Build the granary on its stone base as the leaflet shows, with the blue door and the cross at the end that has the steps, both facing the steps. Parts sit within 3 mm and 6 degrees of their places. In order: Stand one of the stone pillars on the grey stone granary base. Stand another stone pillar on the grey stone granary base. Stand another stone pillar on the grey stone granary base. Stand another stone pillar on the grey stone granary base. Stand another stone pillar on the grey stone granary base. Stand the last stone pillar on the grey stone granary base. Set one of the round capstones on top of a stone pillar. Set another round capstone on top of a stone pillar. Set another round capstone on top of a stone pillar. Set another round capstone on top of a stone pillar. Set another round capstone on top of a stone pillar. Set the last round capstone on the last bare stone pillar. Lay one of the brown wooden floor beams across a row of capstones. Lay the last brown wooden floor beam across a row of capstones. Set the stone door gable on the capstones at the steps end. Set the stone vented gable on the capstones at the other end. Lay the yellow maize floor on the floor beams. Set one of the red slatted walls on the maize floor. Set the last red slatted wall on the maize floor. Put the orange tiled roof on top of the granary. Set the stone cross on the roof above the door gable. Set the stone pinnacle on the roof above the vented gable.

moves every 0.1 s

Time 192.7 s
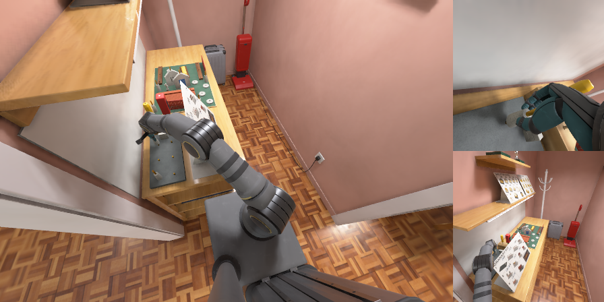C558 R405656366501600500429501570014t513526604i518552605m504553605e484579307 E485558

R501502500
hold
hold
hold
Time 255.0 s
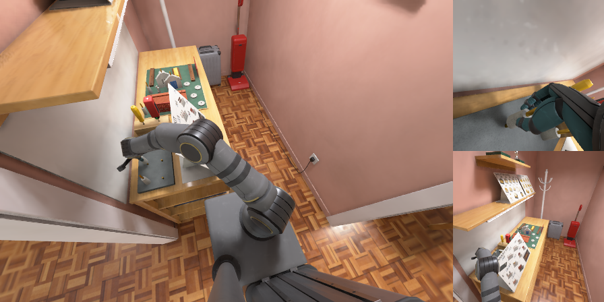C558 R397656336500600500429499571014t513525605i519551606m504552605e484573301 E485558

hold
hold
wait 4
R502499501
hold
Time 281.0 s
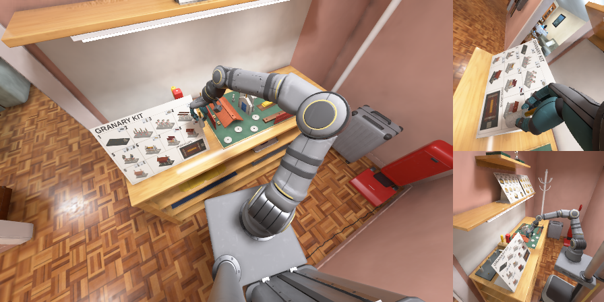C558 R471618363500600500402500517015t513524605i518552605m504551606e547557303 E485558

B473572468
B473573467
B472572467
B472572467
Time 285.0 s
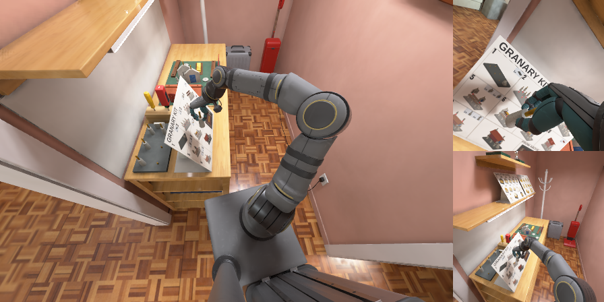C558 R471618363500600500402500517015t513524605i518552605m504551606e550557305 E485558

B502549437
B502543445
B501536453
B501528463
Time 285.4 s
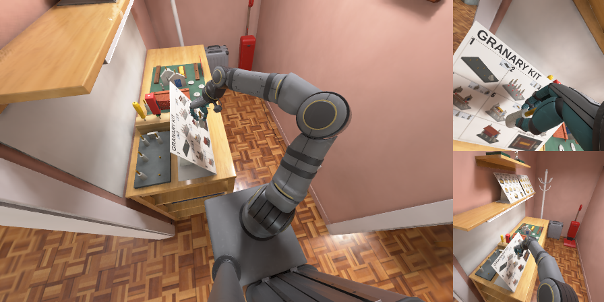C558 R471618363500600500402500517015t513524605i518552605m504551606e551557305 E485558

B500520473
B500512484
hold
hold
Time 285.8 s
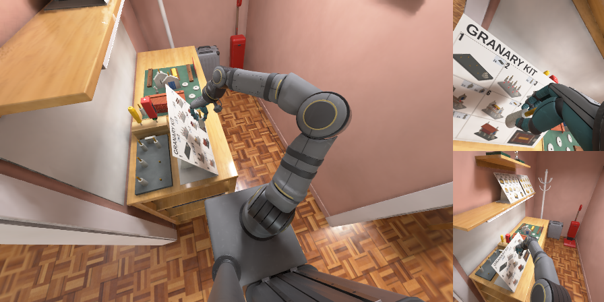C558 R471618363500600500402500517015t513524605i518552605m504551606e550557305 E485558

hold
hold
R490490505500502500500
R479480511500505500500
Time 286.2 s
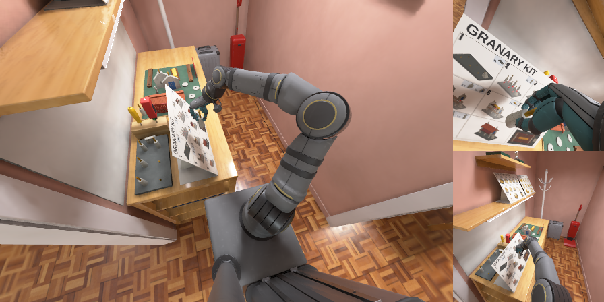C558 R471618363500600500402500518015t513524605i518552605m504551606e550557305 E485558

R466469517500508500500
R458461521500511500500
R453456523500514500500
R450454523501516500500t501510497i499495498
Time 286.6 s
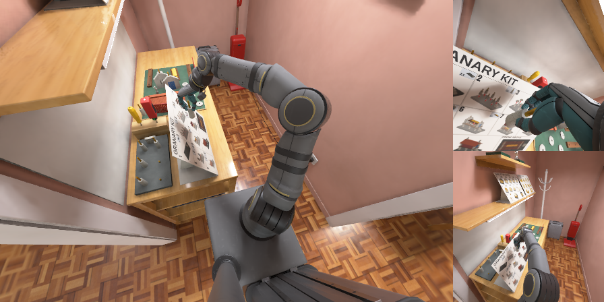C559 R461608369501600500403501526015t513524605i518552605m504551606e539556309 E485558

R449453524501517500500t501511497i499494498
R448454523501518501500m500495498
R445459520501519501500
R442469512501520501500t500511497
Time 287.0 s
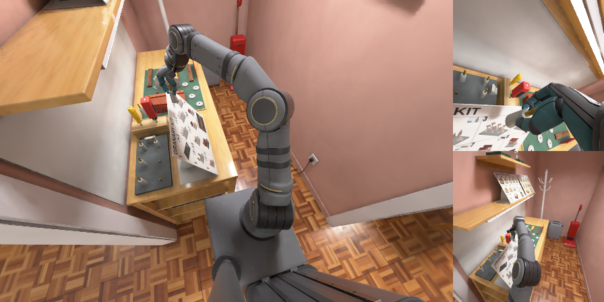C559 R443592377501600499411501545015t514524605i517552605m503551606e522560313 E485558

R444492497501520500500
R450515481501521500500
R462535468501521500500
R473547462501521501500
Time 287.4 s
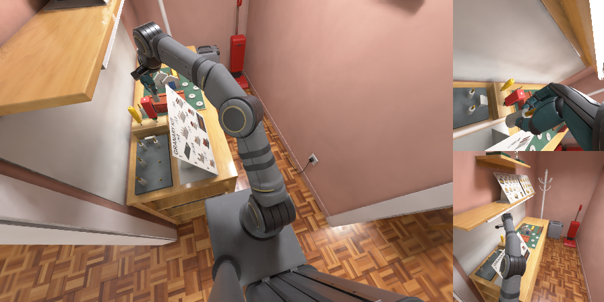C559 R426593373501600500423501564015t514524604i517552605m503551606e508563311 E485558

R482553459501520501500
R486556458500520501500
R486556458500520501500e489491479
R486556457500520500500
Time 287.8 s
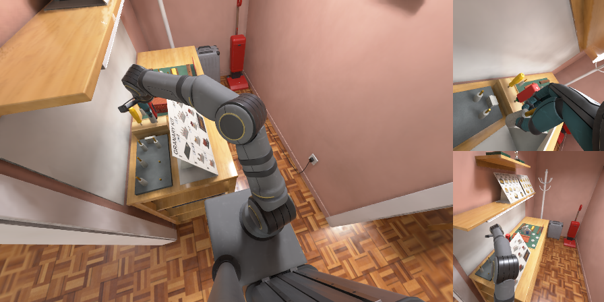C558 R420611360500600500439500580015t514524604i517552605m503551606e507557303 E485558

R486556459500519500500
R486558460500518500500
R488560464500517501500
R489561468500516501500t499507498i500496499m500496499
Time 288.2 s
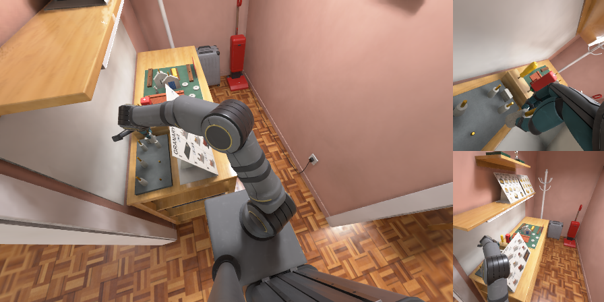C558 R415629347500600500457500590015t514524604i517552605m503551606e499558299 E485558

R492560474500514500500
R494556481500512500500t498508498
R497548488500509500500m501496498
R499538494500506500500
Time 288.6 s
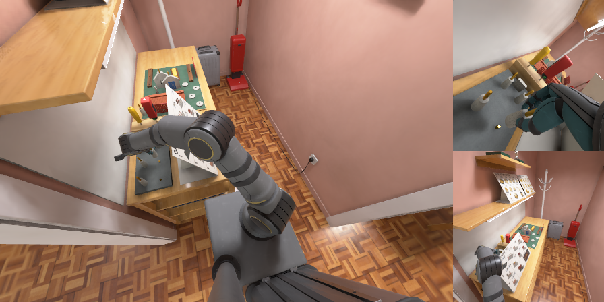C558 R413646341500600500469500595015t513524604i517552605m503551606e490564297 E485558

R501526498500504500500
R501517500
R501510500
hold
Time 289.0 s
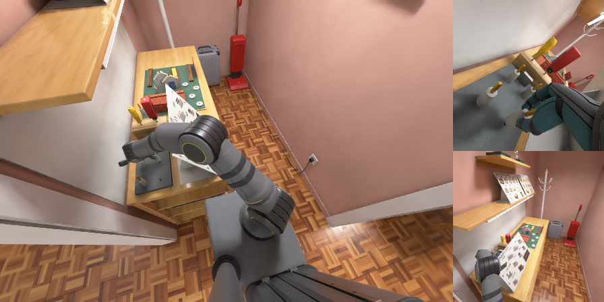C558 R413655339501600500473500596015t512524604i518552605m504551606e487567297 E485558

R500502500
hold
hold
Rt501508498
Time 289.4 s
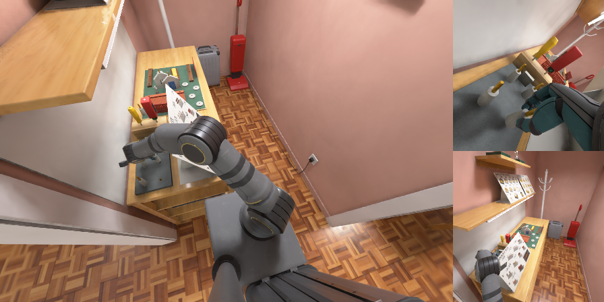C558 R413656339501600500473500596015t512524604i518552605m504551606e487567297 E485558

hold
hold
hold
hold
R502499501
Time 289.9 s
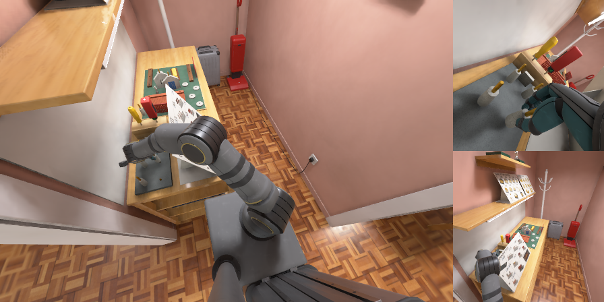C558 R413656339500600500473500596015t513524605i518552605m504551606e487567297 E485558

hold
hold
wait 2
R501500501501500500500
R502500501503500500500
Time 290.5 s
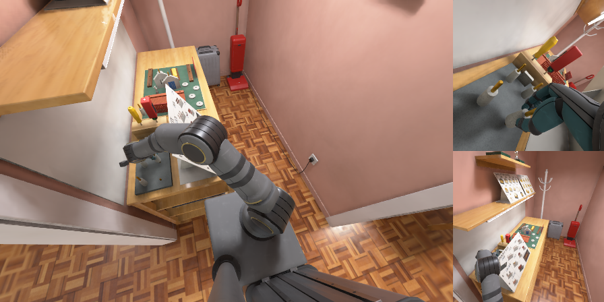C558 R413656340500600500473500596015t513524605i518552605m504551606e487567297 E485558

R502501501
R502502501
R502503501
R501503500501500500500
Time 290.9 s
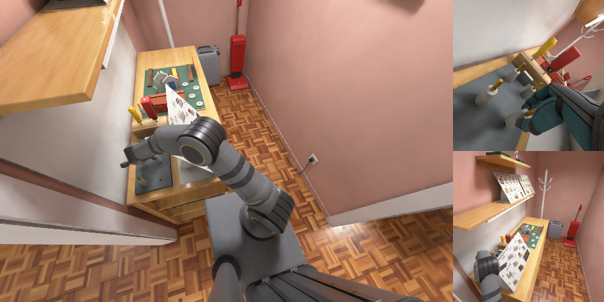C558 R413657340501600502473498596015t513524605i518552605m504551606e487567297 E485558

R501503500
R501503500
R501504500
R501505501
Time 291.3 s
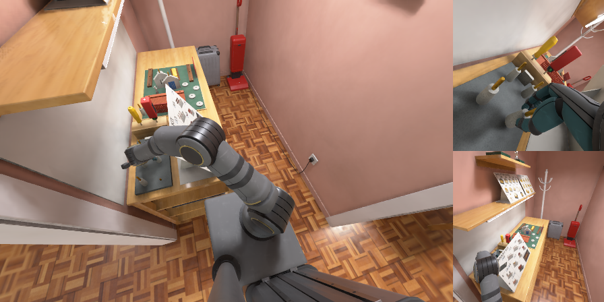C558 R413658340501600503473497596015t513524605i518552605m504551606e486568297 E485558

R501505501
R501505501
R501505501
R501505501
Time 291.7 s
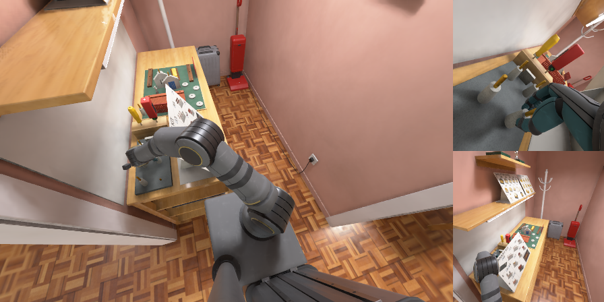C558 R413659340501600503473497596015t513524605i518552605m504551606e485569297 E485558

R501506501
R501506500e499503504
R501505500
hold
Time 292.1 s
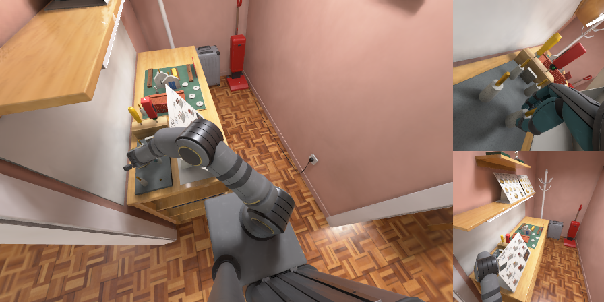C558 R413661340500600503473497596015t513524604i518552605m504551606e485570298 E485558

Rt500509497i500495498
R501502501t500510497m500495498
R501499501t501512497i500494498
R501499501
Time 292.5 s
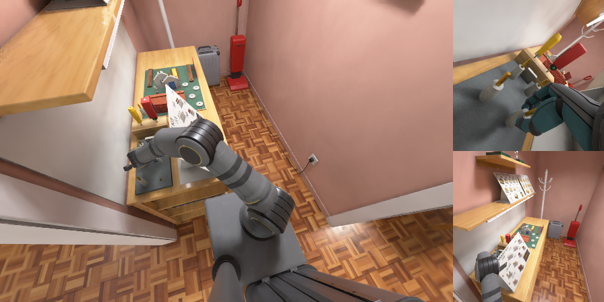C558 R413662340500600503473497596015t514524604i518552605m504551606e485570298 E485558

hold
Rt500511497
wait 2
R501500501t500508498i499496499m500497499
Rt500502500i500499500m500499500
Rt500499500i500501500m500501500
Rt500499500i500501500m500501500
Rt500498500i500502500m500502500
R501500501t500498500i500503500m500503500
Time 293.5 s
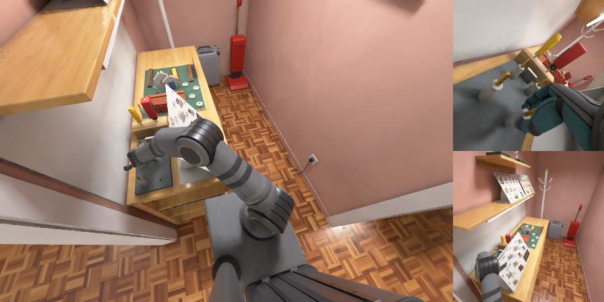C558 R413662340501600503473497596018t514522605i518553605m503552606e485570298 E485558

Rt500494500i500506500m500508500
Rt500492500i500508500m500511499
Rt499494500i500507500m500508499
Rt499498500
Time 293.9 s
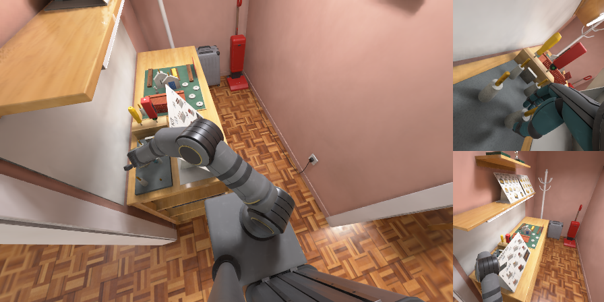C558 R413662340501600503473497596034t513515605i518561605m503562605e485570298 E485558

hold
hold
R501497500
R501488500
R501476500
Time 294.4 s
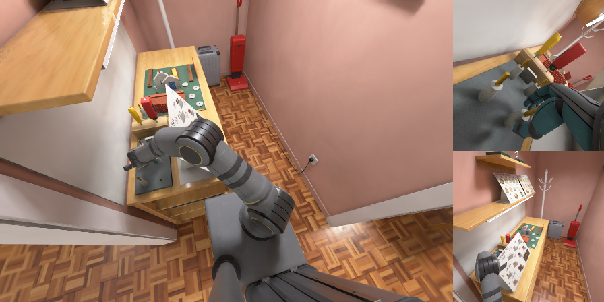C558 R413661340501600503473497596035t513515605i518563605m503563605e485569298 E485558

R501462501
R502450502500499501500
R505441505500497501500
R509436509501495500500
